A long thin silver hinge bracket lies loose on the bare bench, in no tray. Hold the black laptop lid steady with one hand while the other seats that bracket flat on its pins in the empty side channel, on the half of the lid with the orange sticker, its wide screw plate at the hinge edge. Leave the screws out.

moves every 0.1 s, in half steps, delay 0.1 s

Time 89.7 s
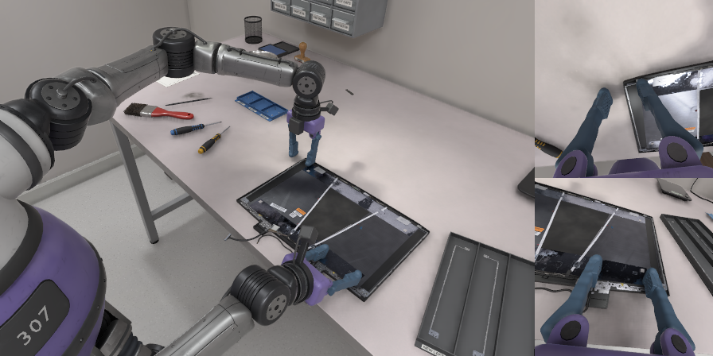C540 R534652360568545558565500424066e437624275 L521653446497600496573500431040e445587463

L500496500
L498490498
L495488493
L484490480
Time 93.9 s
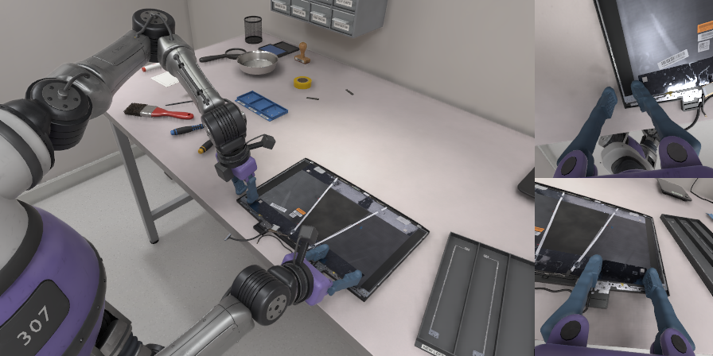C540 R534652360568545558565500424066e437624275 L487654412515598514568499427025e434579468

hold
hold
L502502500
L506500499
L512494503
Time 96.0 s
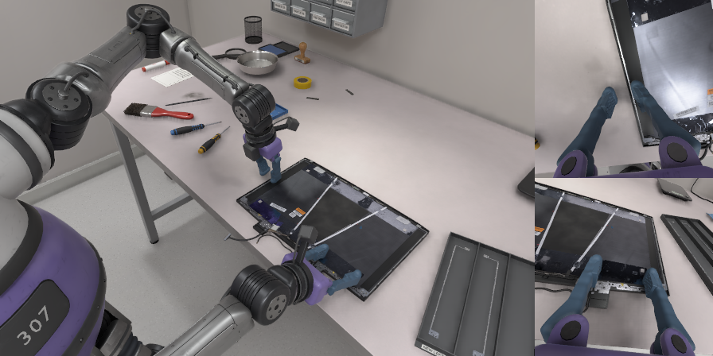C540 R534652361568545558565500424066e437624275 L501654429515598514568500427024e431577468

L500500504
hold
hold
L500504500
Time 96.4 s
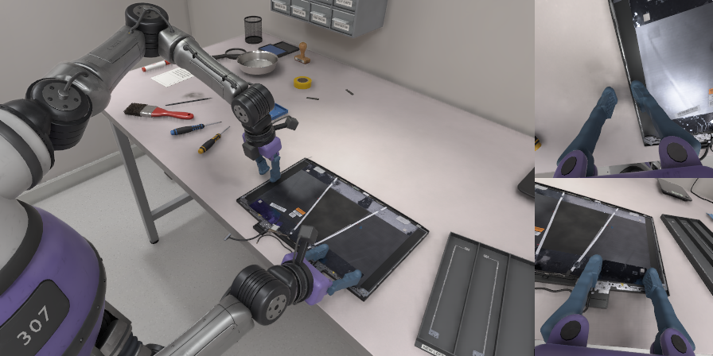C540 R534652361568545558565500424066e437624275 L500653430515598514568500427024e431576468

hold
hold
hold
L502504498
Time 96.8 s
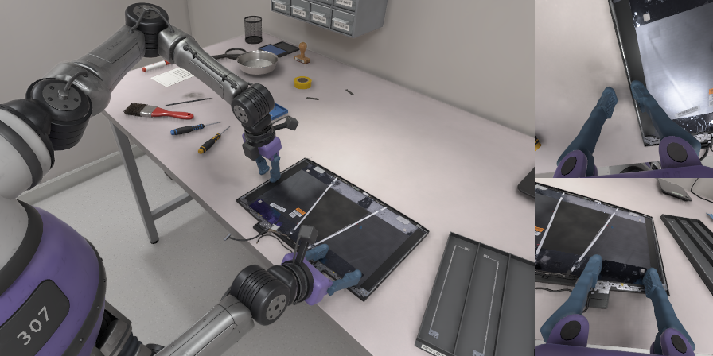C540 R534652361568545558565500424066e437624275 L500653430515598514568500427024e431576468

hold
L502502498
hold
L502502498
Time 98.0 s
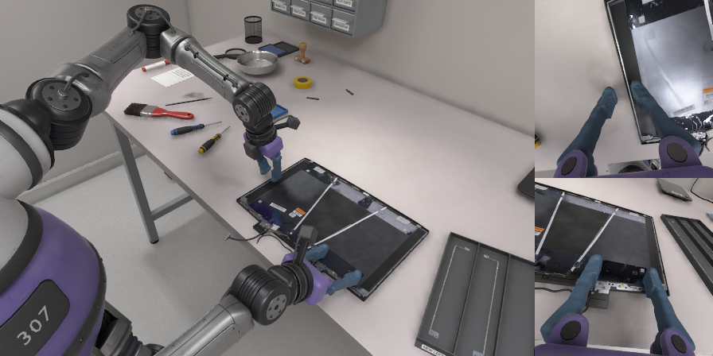C540 R534652361568545558565500424066e437624275 L501652429515598514568500427024e432577468

L490498485
L479496471
L469498460
L463500455
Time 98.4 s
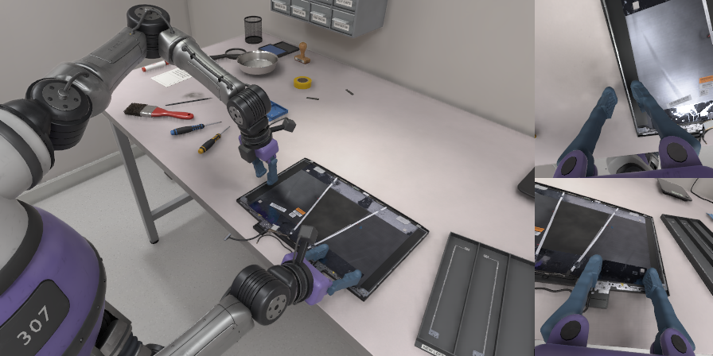C540 R534652361568545558565500424066e437624275 L499652425515598514568500427024e432577468

L461502453
L463502455
L469502460
L481504473
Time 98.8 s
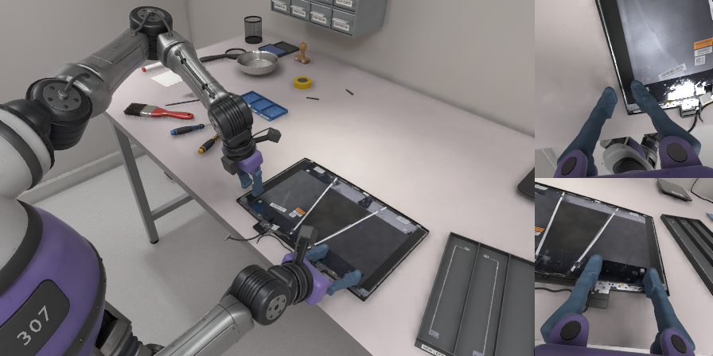C540 R534652361568545558565500424066e437624275 L489652414516598514568500427024e433578468

L489508489
L497510496
L500510500
L500508502
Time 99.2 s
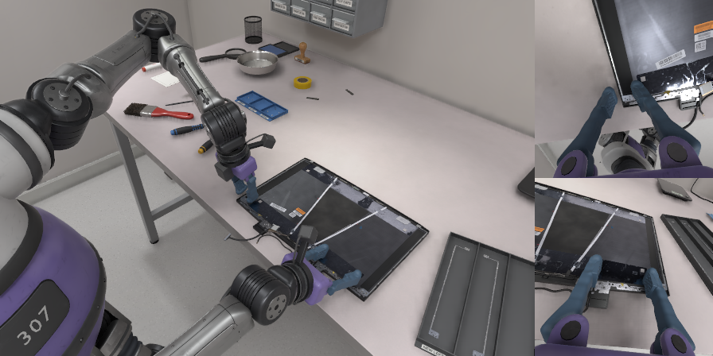C540 R534652361568545558565500424066e437624275 L487653411515598514568500427024e434579467

hold
L498500502
L498500504
L498502504
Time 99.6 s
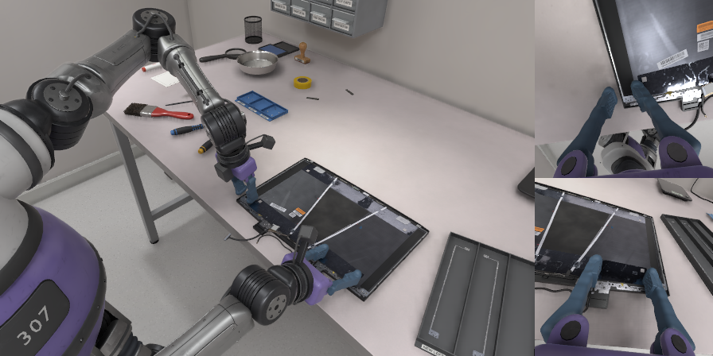C540 R534652361568545558565500424066e437624275 L487654411515598514568500427024e434579467

L498502504
hold
hold
hold
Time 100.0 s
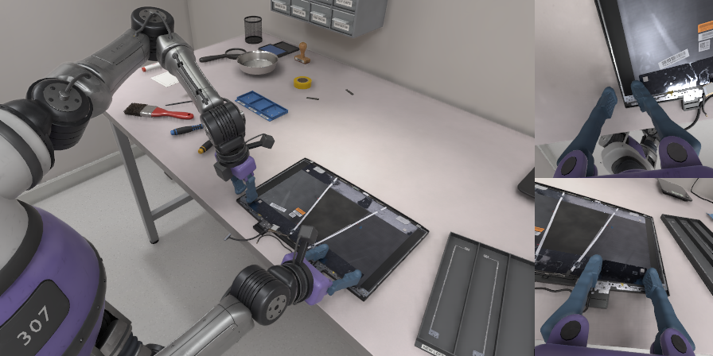C540 R534652361568545558565500424066e437624275 L486653412516598514568499427025e433578468

L500502500
L502502498
L502500498
L500498500
L500496502
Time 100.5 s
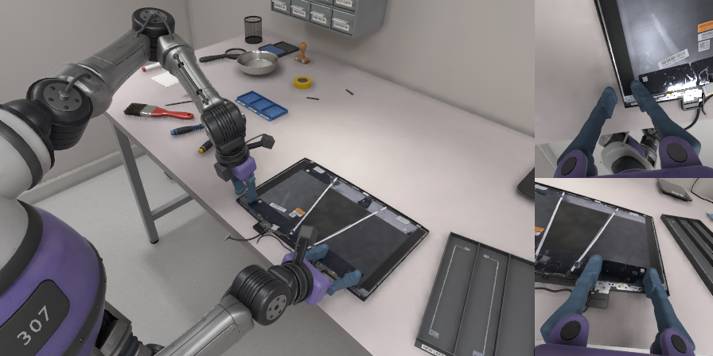C540 R534652361568545558565500424066e437624275 L486653412515598514568500427024e434579467

L500498502
L500502502
hold
L502504500
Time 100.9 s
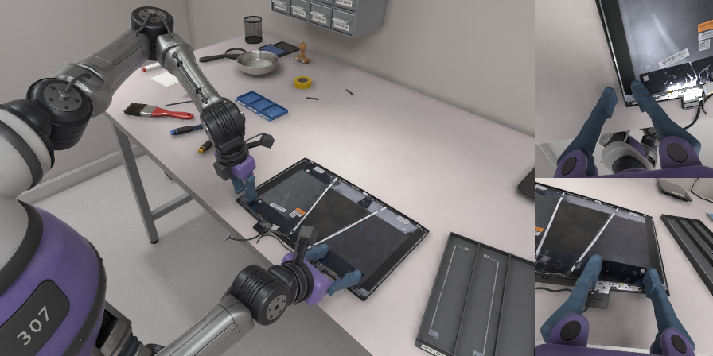C540 R534652361568545558565500424066e437624275 L486653412515598514568500427024e433578468

L502504500
hold
hold
L504498500
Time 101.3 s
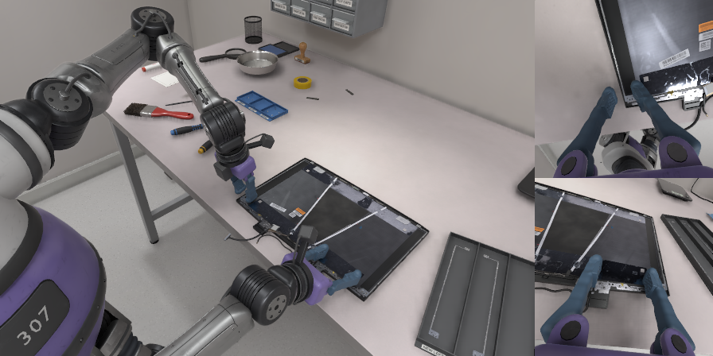C540 R534652361568545558565500424066e437624275 L486653412515598514568500427024e433578468

L508494501500500500516
L517488508
L530486520500500502500
L544492534495498505500
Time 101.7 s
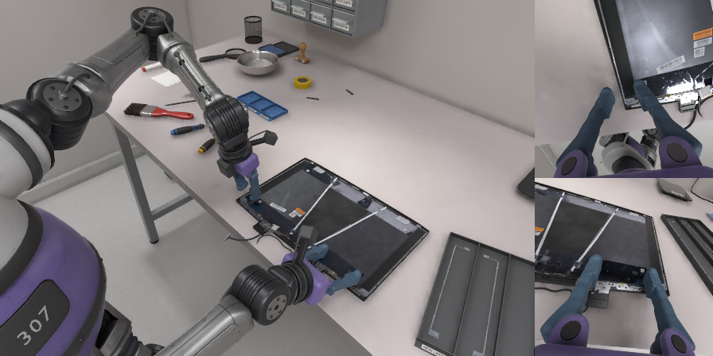C540 R534652361568545558565500424066e437624275 L489651413515598514568500427039e433578468

L555498545493496509500
L560502552491496509500
L562502550491496509500
L562502550491498509500
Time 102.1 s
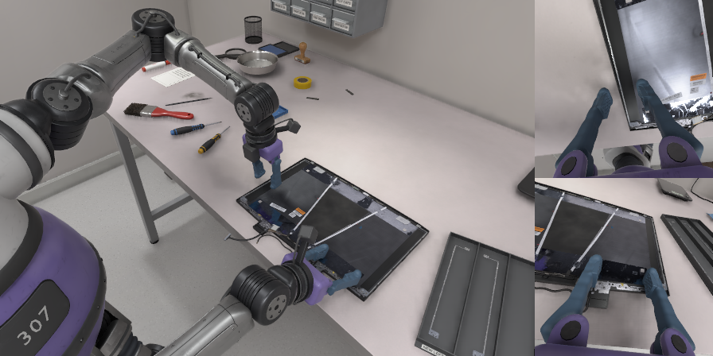C540 R534652361568545558565500424066e437624275 L501651423508599508570500429040e434579467

L562502552491498509500
L560502552491496509500
L560502550491496509500
L557502547493496507500
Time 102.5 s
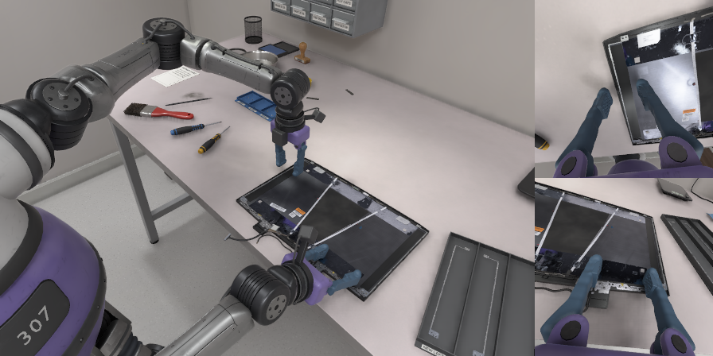C540 R534652361568545558565500424066e437624275 L514651435501600501572500430040e440583466

L547504540495496505500
L531508526498498504500
L516512516
L505510509500500500500
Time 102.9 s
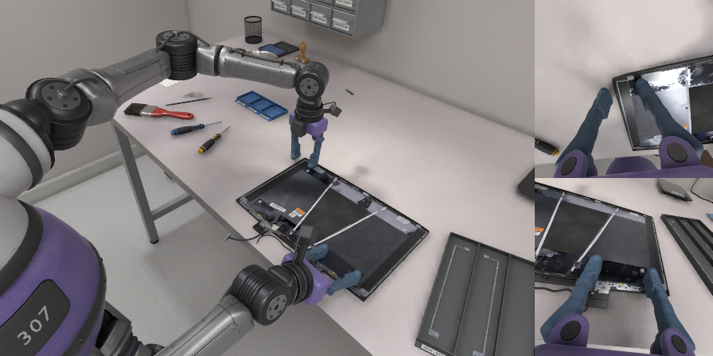C540 R534652361568545558565500424066e437624275 L523652442496600496573500432040e447589462

L500510504
hold
hold
L500502502
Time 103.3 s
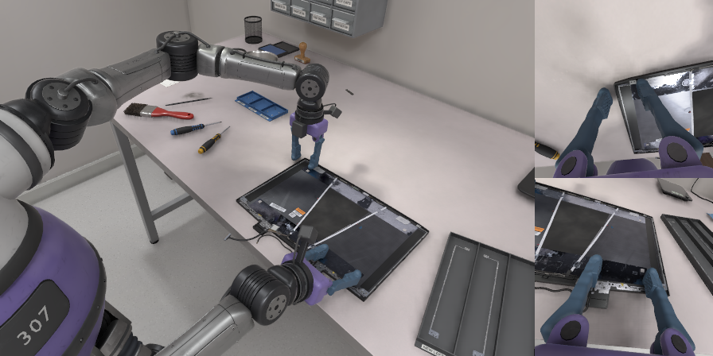C540 R534652361568545558565500424066e437624275 L523654443496600496573500432040e447589462

L500502504
hold
L500502502
hold
hold
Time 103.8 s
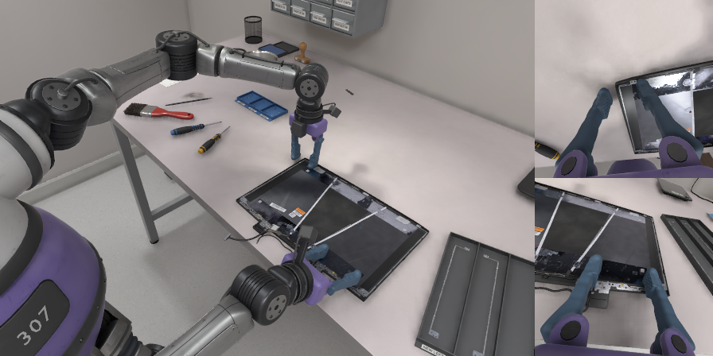C540 R534652361568545558565500424066e437624275 L523653443497600496573500432040e447589462

hold
L500502502
hold
L498502502
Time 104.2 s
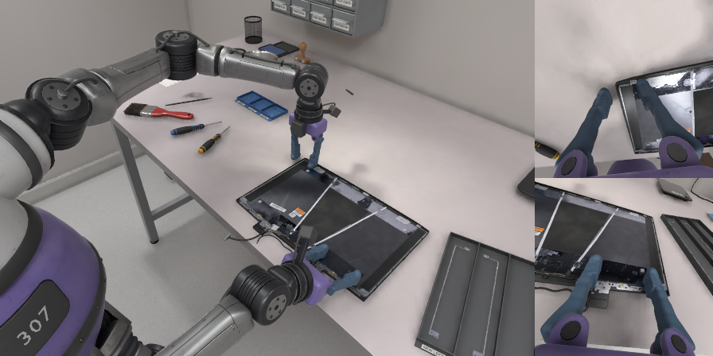C540 R534652361568545558565500424066e437624275 L523653443497600496573500432040e447589462

L498502504
hold
hold
hold
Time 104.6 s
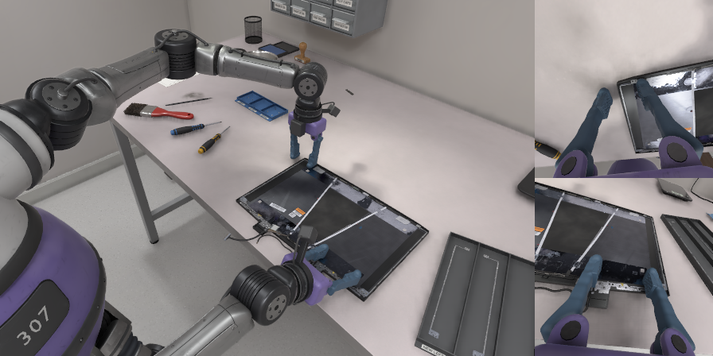C540 R534652361568545558565500424066e437624275 L522653444497600496573500432040e446588463

hold
L500500502
L498498504
L495500505
L495500507
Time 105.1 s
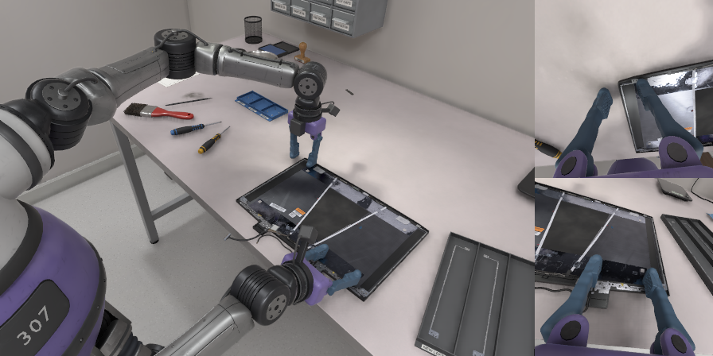C540 R534652361568545558565500424066e437624275 L522653444497600496573500432040e446588463

L495502507
L497504506
L498504504
L495504505
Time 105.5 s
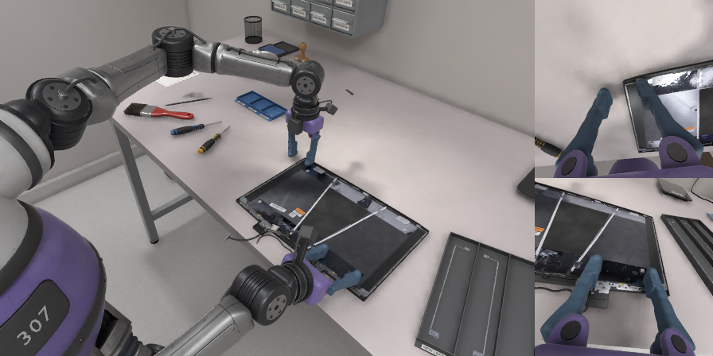C540 R534652361568545558565500424066e437624275 L521653446497600496573500432040e445587463

L495504505
L497504506
L497504506
L495504505
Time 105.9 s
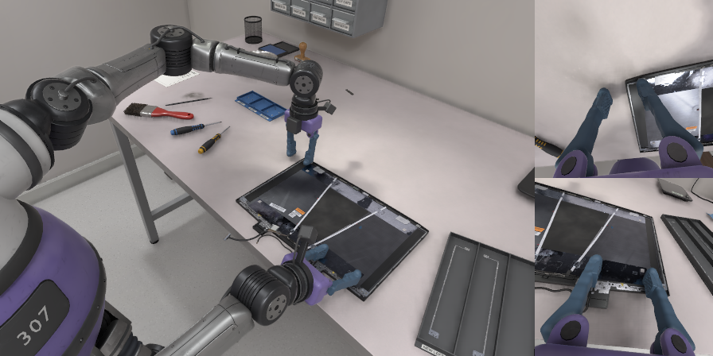C540 R534652361568545558565500424066e437624275 L520653446497600496573499431041e444587464

L495504505
L497504506
hold
hold
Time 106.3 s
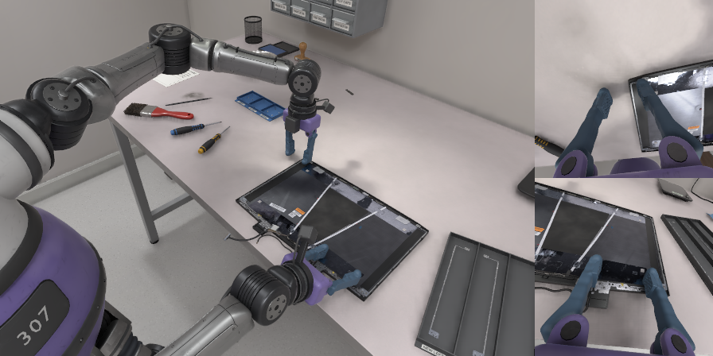C540 R534652361568545558565500424066e437624275 L519653447497600496573500431040e443586464

hold
L500504502
L498504504
L497504506
L497504506
L495504505
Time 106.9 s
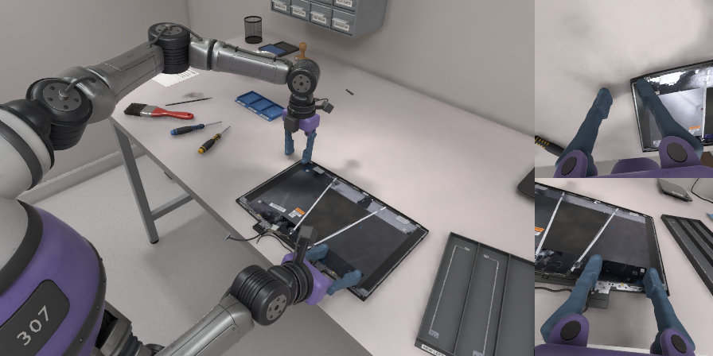C540 R534652361568545558565500424066e437624275 L519653448497600496573500431040e443585464

L495504505
L495504505
L497504506
hold
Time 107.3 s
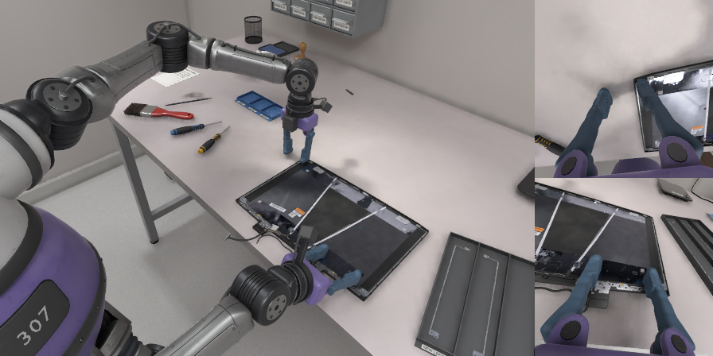C540 R534652361568545558565500424066e437624275 L518653449497600496573500432040e442585465

hold
L500502502
hold
hold
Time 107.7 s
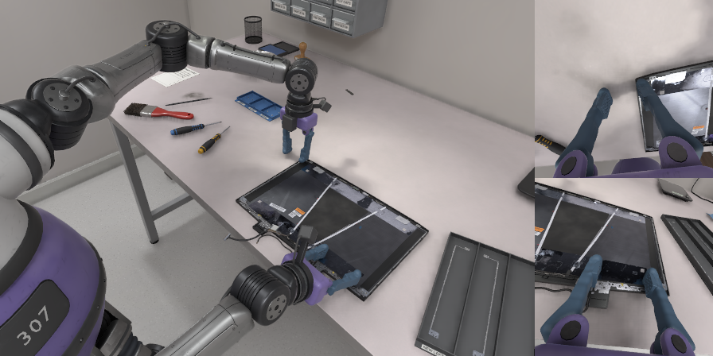C540 R534652361568545558565500424066e437624275 L517653449497600496573500432040e441585465

L502500500
L502496496
L509496489
L516498482
L519500478
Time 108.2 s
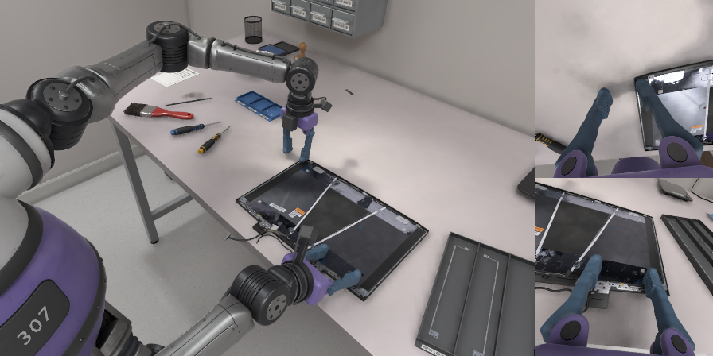C540 R534652361568545558565500424066e437624275 L518652448496600496573500432040e442585465

L519502478
L514504482
L509504489
hold
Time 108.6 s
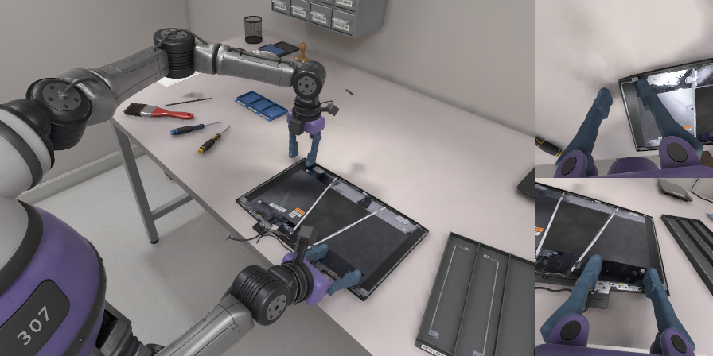C540 R534652361568545558565500424066e437624275 L521652444496600496573500432040e446588463

L502502498
hold
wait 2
L502504502
L502506502
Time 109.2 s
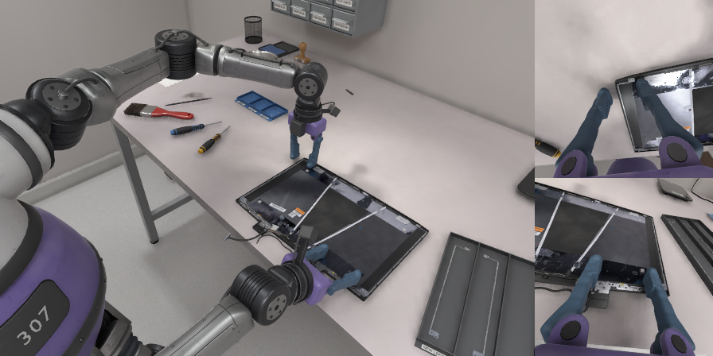C540 R534652361568545558565500424066e437624275 L522653443496600496573500432040e446588463

L500506500
hold
hold
L500500502
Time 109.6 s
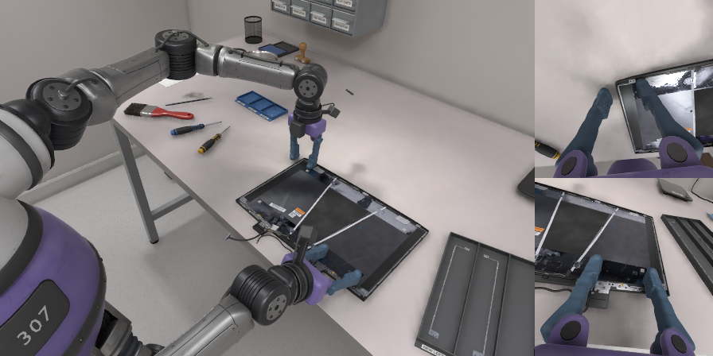C540 R534652361568545558565500424066e437624275 L522654443496600496573500432040e446589463

hold
L500502502
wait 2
L500500502
hold
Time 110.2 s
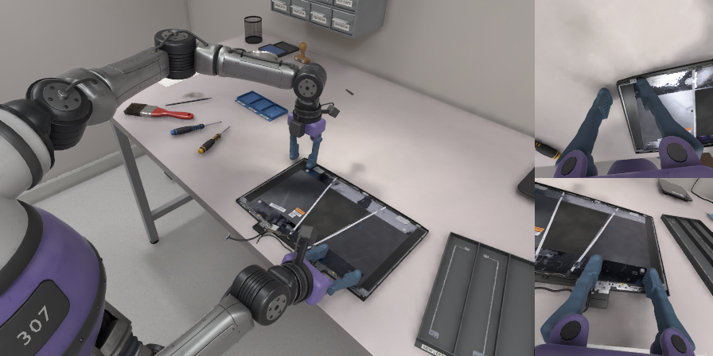C540 R534652361568545558565500424066e437624275 L522653444497600496573500432040e446588463

hold
hold
hold
L500502502
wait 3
L500502502
hold
L498502504
hold
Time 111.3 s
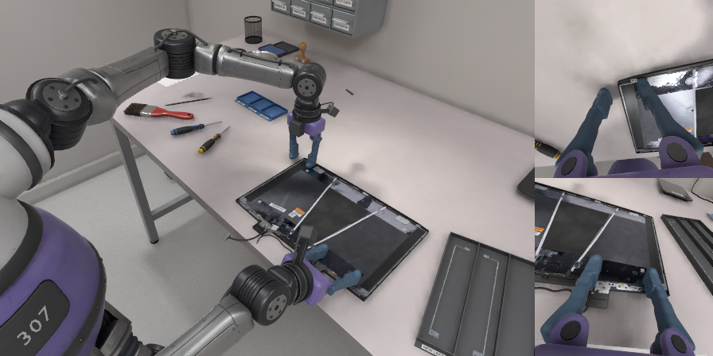C540 R534652361568545558565500424066e437624275 L521653444497600496573500432041e446588463

hold
hold
L500500502
L500498502
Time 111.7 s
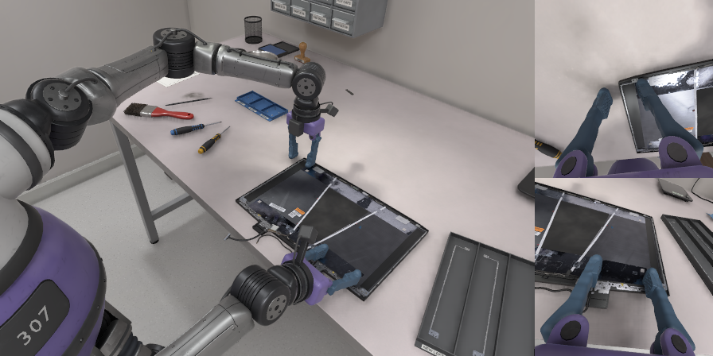C540 R534652361568545559566500424066e437624275 L521653444497600496573500432040e445588463

L495498505
L493500509
L495502507
L498506502
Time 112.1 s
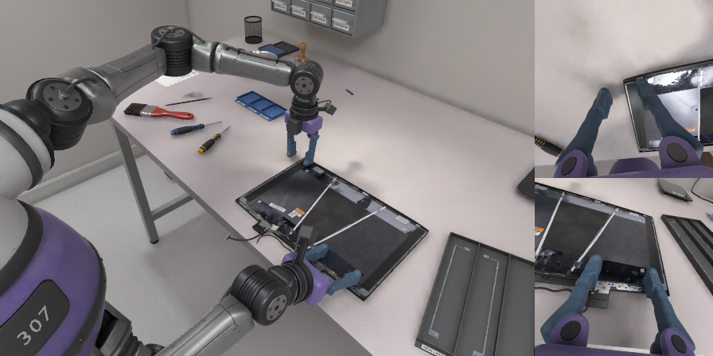C540 R534652361568545559566500424066e437624275 L520653446497600496573500432040e444587464

L500508500
hold
L500502500
L500496500
L500488500
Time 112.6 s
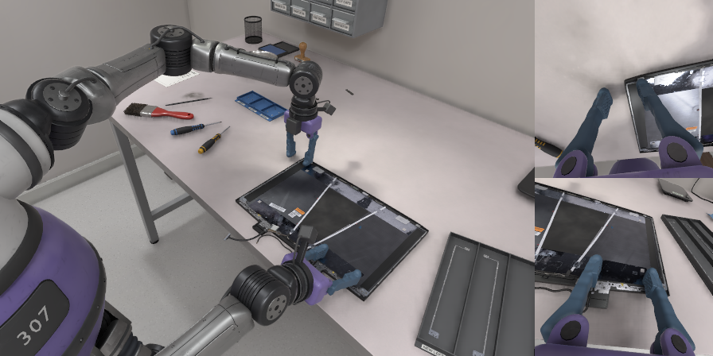C540 R534652361568545559566500424066e437624275 L520653446497600496573500432040e444587464

L502480500
L502476500
L502476500
L500486500
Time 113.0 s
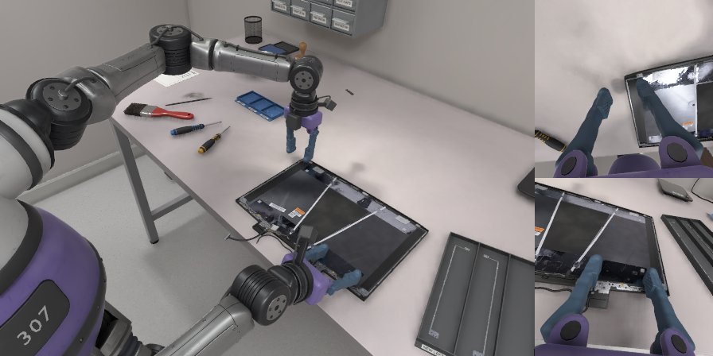C540 R534652361568545559566500424066e437624275 L520649446497600496573500432040e444586464

hold
hold
R502502496 L502494500
R502490496498502502534 L502484500500498500540
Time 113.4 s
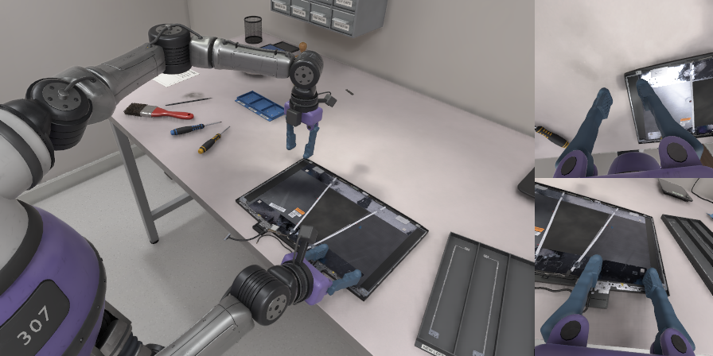C540 R534652361568545559565500424066e437624275 L519647446496600496573500432040e443586464

R502472496 L498468498500498500540
R500454500500500500500 L493454493500500500540
R500442500 L486440486500500500540
R500434500 L480434481500500500540
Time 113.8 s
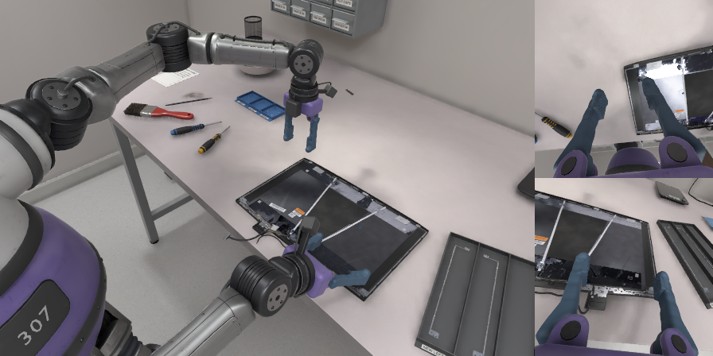C540 R534645360568546558565500424100e438623274 L519639445497600496573500432069e443585464

R500432500 L480440481500500500521
R500436500e516464488 L484452486
R500454502e516464486 L489466491500500502500
R500474500e511474489 L495480493
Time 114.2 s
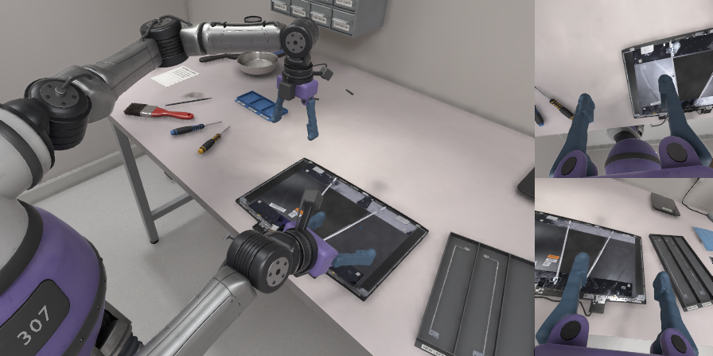C540 R534630360568546558565500424100e441616271 L515626441497600496574500432100e440582465

R500490500 L499492496
hold
hold
hold
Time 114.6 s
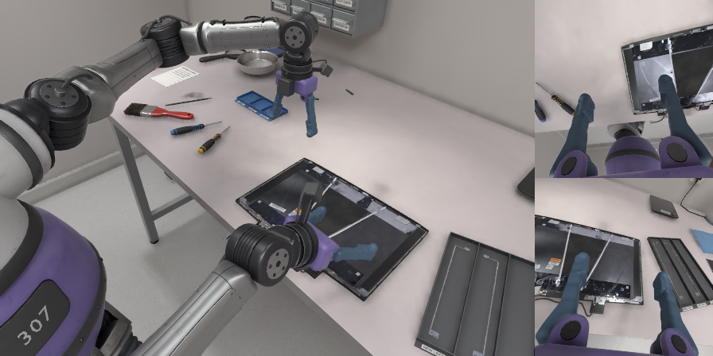C540 R534628360568546558565500424100e443613270 L514625441496600496573500432100e441582465

hold
hold
hold
hold
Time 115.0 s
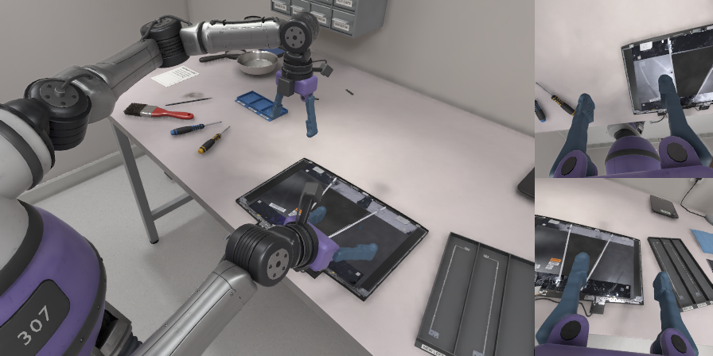C540 R534628360568546558565500424100e443613270 L514625441496600496573500432100e441582465

hold
hold
hold
hold
